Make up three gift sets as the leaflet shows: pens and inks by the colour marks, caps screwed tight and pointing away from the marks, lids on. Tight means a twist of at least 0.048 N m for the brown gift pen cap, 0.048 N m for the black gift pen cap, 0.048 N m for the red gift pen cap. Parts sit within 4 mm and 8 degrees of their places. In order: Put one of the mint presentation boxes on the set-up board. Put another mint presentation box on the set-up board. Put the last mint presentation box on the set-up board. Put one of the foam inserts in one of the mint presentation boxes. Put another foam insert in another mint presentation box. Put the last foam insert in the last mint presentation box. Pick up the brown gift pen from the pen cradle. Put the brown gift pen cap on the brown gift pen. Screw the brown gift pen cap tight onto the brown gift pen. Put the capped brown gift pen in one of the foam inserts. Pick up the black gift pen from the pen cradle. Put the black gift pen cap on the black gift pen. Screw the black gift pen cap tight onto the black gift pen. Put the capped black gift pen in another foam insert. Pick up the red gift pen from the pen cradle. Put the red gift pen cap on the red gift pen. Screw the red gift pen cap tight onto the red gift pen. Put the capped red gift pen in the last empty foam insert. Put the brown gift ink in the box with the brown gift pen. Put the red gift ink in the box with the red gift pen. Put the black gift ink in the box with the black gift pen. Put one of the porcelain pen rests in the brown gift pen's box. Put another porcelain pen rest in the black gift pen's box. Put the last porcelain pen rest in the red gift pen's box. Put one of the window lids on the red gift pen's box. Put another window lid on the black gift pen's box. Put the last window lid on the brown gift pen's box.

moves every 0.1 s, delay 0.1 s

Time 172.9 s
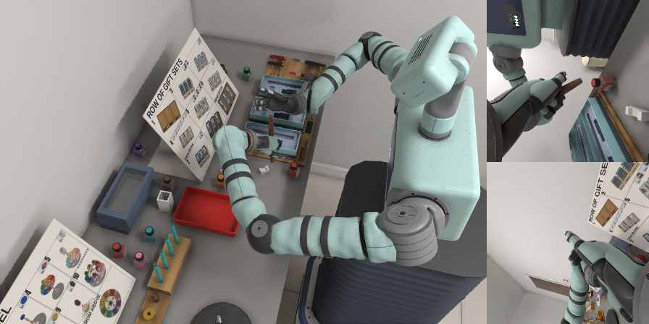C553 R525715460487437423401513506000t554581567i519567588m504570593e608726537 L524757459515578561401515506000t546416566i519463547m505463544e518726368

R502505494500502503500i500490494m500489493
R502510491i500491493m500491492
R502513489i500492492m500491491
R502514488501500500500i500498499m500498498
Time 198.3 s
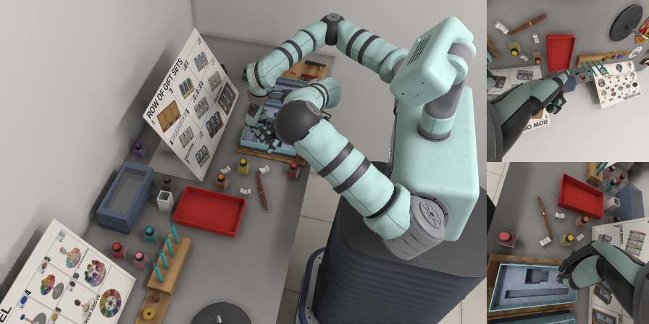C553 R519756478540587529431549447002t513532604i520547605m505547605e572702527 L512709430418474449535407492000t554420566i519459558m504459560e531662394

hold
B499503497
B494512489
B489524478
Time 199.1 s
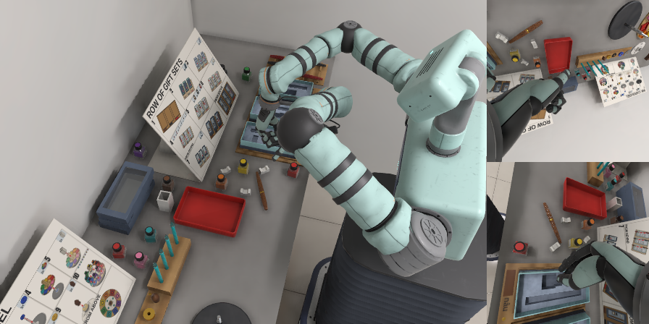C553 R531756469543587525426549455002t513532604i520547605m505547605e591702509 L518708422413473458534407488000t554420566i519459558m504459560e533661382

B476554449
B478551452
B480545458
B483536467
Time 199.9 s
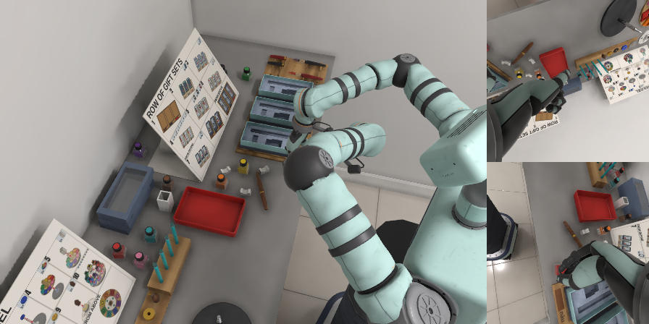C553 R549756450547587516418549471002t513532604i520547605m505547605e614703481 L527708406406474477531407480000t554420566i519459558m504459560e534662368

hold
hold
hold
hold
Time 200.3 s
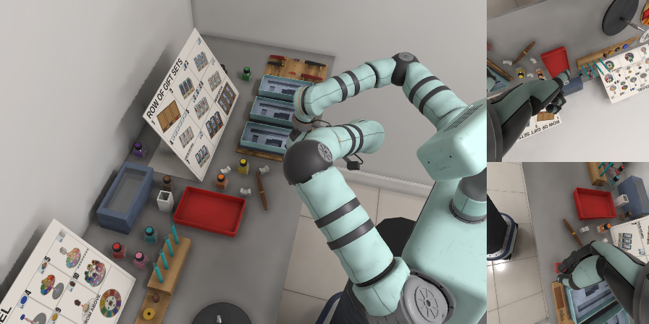C553 R549757452547587515418549471002t513532604i520547605m505547605e614702481 L527709408406473477531407481000t554420566i519459558m504459560e534662368

hold
hold
hold
R495502495500501503500t500498500i500502500m500502500
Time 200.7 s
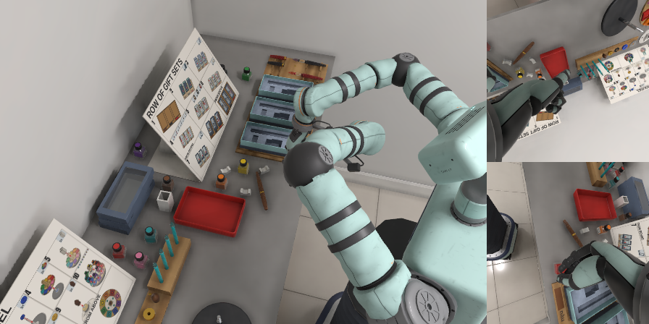C553 R549756451547587515418549471002t513532604i520547605m505547605e614702481 L527709408406473477531407481000t554420566i519459558m504459560e534662368

R489507490499501507500t500493500i500508500m500507500
R480515484498503511500t500489500i500512500m500511500
R471522480498504515500
R466526478498504518500
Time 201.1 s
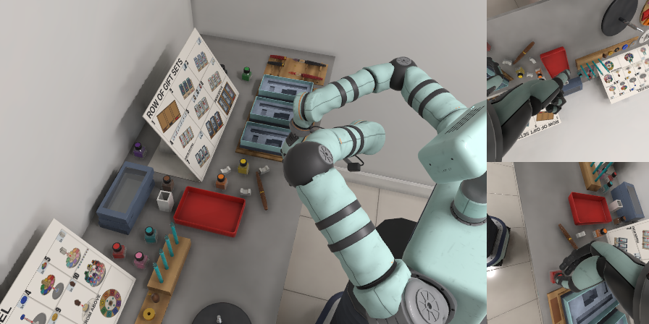C553 R544761448539591513413541473014t513526604i520553605m505553605e613707480 L527708408406474477531407481000t554420566i519459558m504459560e534662368

R464527476498505520500t500497500
R465526476498505520500
R468524478498505519500
R476518483499504515500
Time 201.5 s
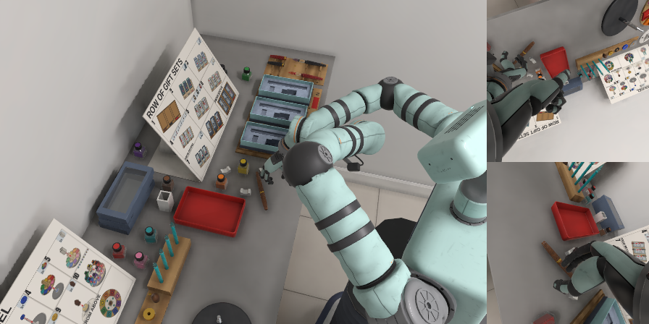C553 R527773439514599508404515478025t513520604i520559605m505558605e608721475 L527709408406474477531407481000t554420566i519459558m504459560e534662368

R485511488500502510500
R493505494500501505500
R498501498
R500499498
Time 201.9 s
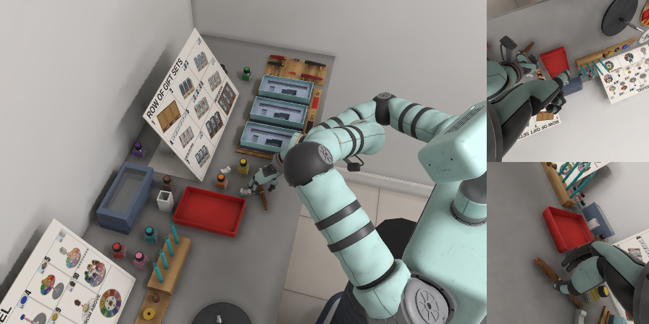C553 R519779434499600507402501482026t513520604i520559605m505558605e607730471 L527709408406474477531407481000t554420566i519459558m504459560e534662368

hold
hold
R501502498
R501506498
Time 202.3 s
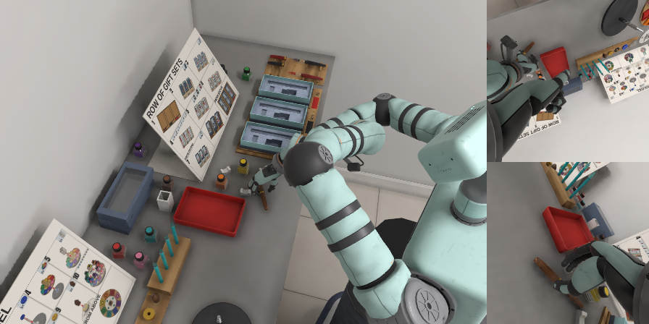C553 R519780433499600507402500482026t513520604i520559605m505558605e607731470 L527709408406474477531407481000t554420566i519459558m504459560e534662368

R500510498
R501512498501501501500
R501509499
R500505499500500500500
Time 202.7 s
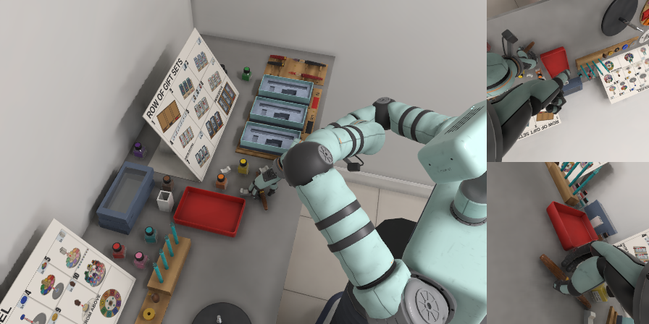C553 R519784433498600507401499483026t513520604i520559605m505558605e607733469 L527709408406474477531407481000t554420566i519459558m504459560e534662368

R500502499
hold
hold
Rt500505500i500496500m500495500
hold
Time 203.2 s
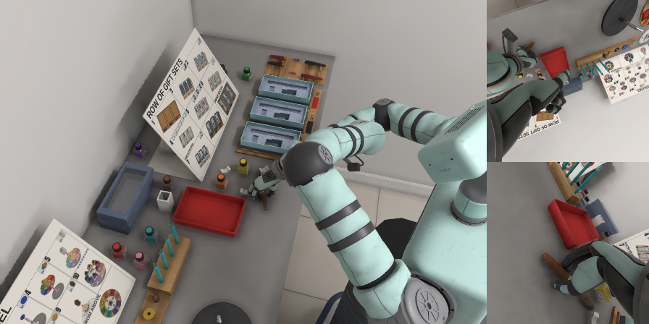C553 R519786433498600507402500483024t513521604i520558605m505557605e607734469 L527709408406474477531407481000t554420566i519459558m504459560e534662368

Rt500505500m500495500
Rt500504500i500496500m500495500
Rt500504500i500496500m500495500
Rt500504500i500496500m500495500
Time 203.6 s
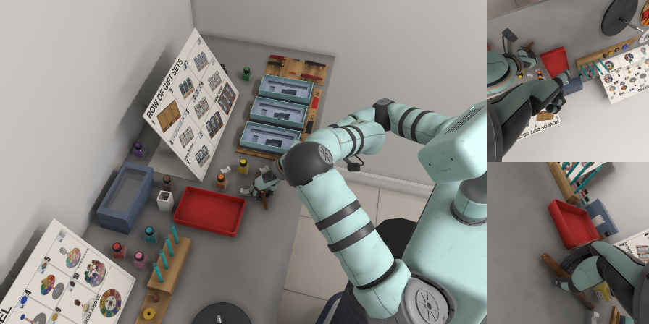C553 R519786433498600507402500483014t513526604i520554605m505552606e607734469 L527709408406474477531407481000t554420566i519459558m504459560e534662368

Rt500499500i500496500m500500499
Ri500496500m500500499
Rt500505499i500499500m500497499
Rt501514496i500497499m500493498
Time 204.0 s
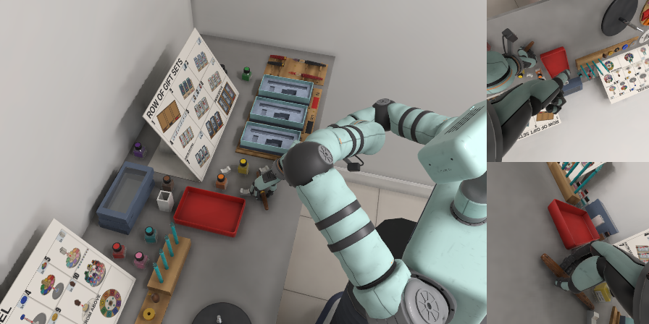C553 R519786433498600507402500483013t513525605i520550605m505551605e607734469 L527709408406474477531407481000t554420566i519459558m504459560e534662368

Rt502521493i499495497m500490496
Rt502520493i499492497m499490496
Rm499489495
hold
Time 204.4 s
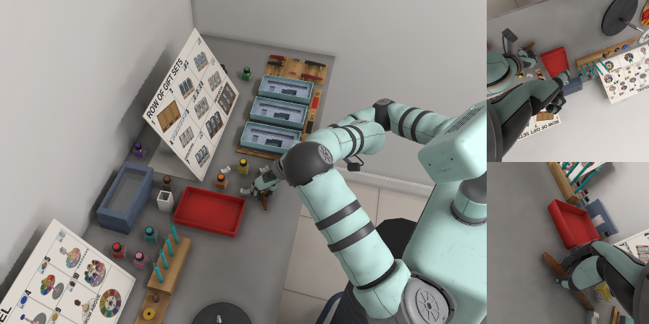C553 R519786433498600507402500483009t513528604i520551605m505550606e607734469 L527709408406474477531407481000t554420566i519459558m504459560e534662368

Ri498492497
hold
hold
R501495498
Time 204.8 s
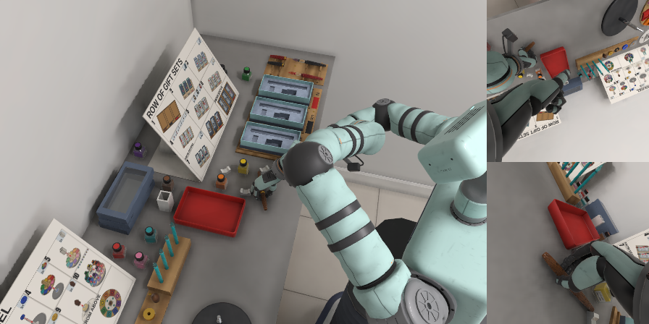C553 R519786433498600507402500483009t513528604i519550605m505550606e607734469 L527709408406474477531407481000t554420566i519459558m504459560e534662368

R501491498
R500483499
R500475500
R501467500
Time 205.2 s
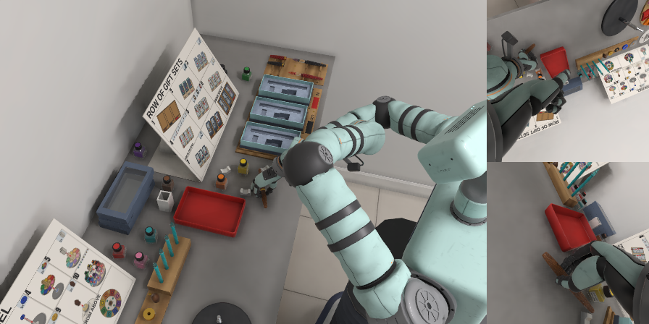C553 R519781433498600507402500483009t513528604i519550605m505549606e607732470 L527709408406473477531407481000t554420566i519459558m504459560e534662368

R501463501500502500500
R501469505500507501500
R501479511500512502500
R501489516500517502500
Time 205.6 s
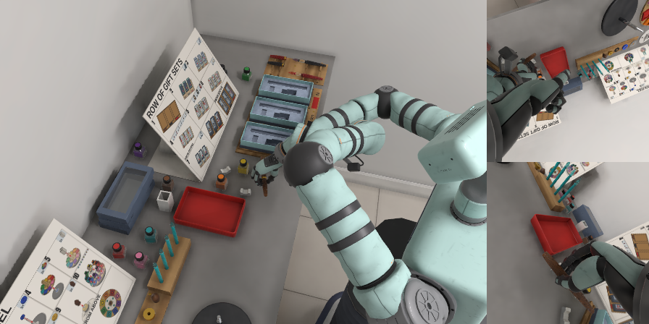C553 R519767435497600507401498490009t513528604i519550605m505549605e607725473 L527709408406473477531407481000t554420566i519459558m504459560e534662368

R501496519500520503500
R501499521500522504500
R502500521501522503500
R502500520502522503500
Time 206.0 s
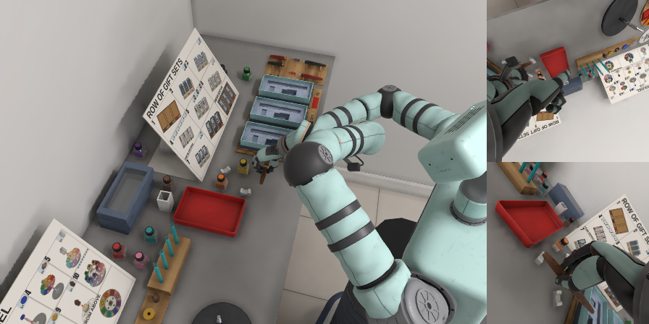C553 R520766446495600508403493525009t513528604i519550605m505549605e609726474 L527709408406473477531407481000t554420566i519459558m504459560e534662368

R501500520502522503500
R501500520502522503500
R501500521502522503500
R502500521503522503500
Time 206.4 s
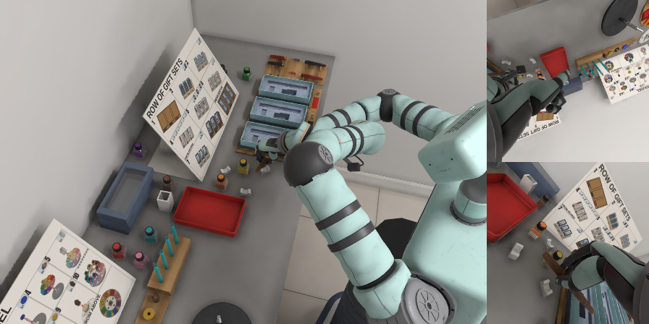C553 R520767455494599511415489552009t513528604i519550605m505549605e609728473 L527709408406474477531407481000t554420566i519459558m504459560e534662368

R502500520503522503500
R501500520503522502500
R501500520504522502500
R501500520504522502500e489504491
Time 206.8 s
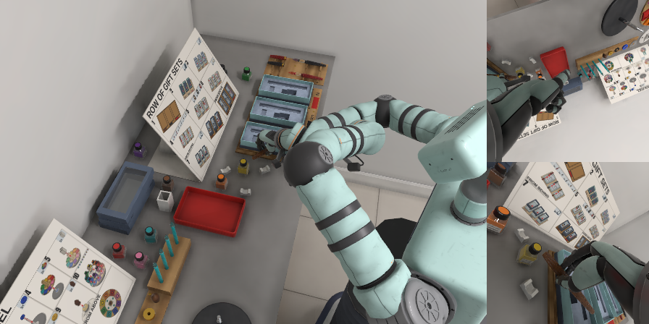C553 R521767465495598517438484576009t513528604i519550605m505549605e607731470 L527709408406474477531407481000t554420566i519459558m504459560e534662368

R501500520504522502500e487503491
R501499520504522501500t500518493
R501500520504522501500
R501500520504522501500
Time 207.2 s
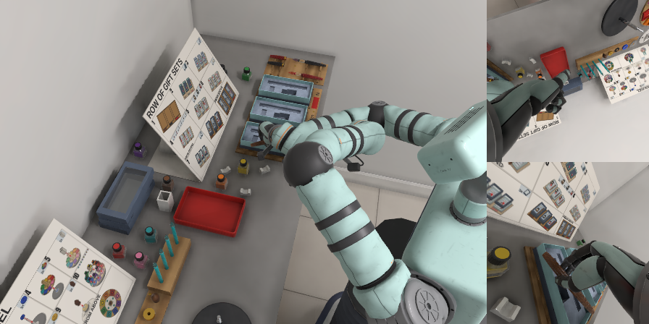C553 R521768476500597523471477593009t513528604i519550605m505549605e600734465 L527709408406474477531407481000t554420566i519459558m504459560e534662368

R501499520504521500500
R500499520504521500500
R500500520504522500500
R501500519504521500500
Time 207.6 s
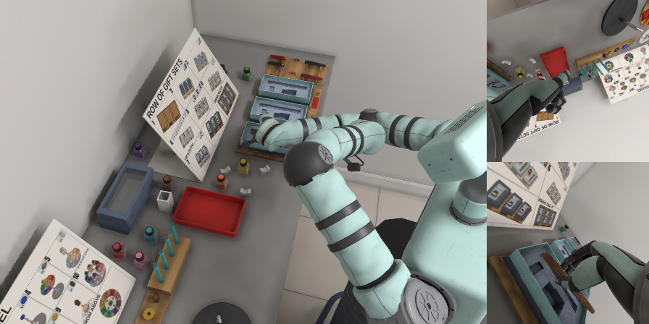C553 R522768484507596527499473596009t513528604i519550605m505549605e595735460 L527709408406474477531407481000t554420566i519459558m504459560e534662368

R501499517504519500500e478486486
R501499513503514500500
R501498508502508500500
R501498502501504500500i499493498m499489494
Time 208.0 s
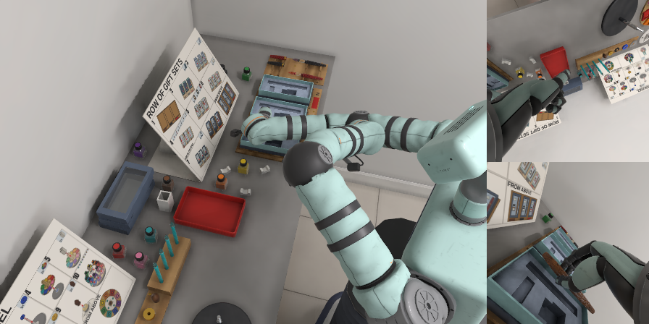C553 R522769492514595528523469592009t513528604i519550605m505549605e586731454 L527709408406474477531407481000t554420566i519459558m504459560e534662368

R501497499
hold
hold
hold
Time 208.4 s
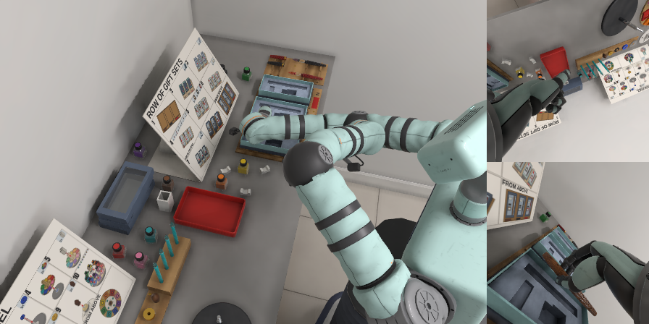C553 R522769492515595529525469592009t513528604i519551605m504549605e585730453 L527709408406474477531407481000t554420566i519459558m504459560e534662368

hold
hold
hold
R502498498
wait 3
R501498498500499501500
R501498497500498501500
